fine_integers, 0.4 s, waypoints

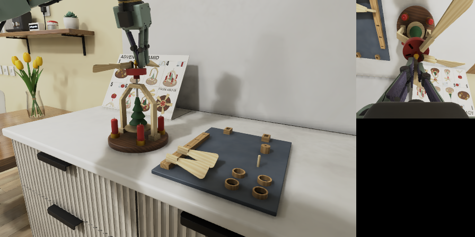R 830 120 251, 29 3 -96, -9 100 0, 7. Base. Camera 284 -284 268, 86 43 -28, 46 -89 2
82963,12020,25121,-1213,28469,187,713,0,0,0

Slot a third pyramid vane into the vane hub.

82961,12032,25105,-1222,28467,196,2250,30,4,0
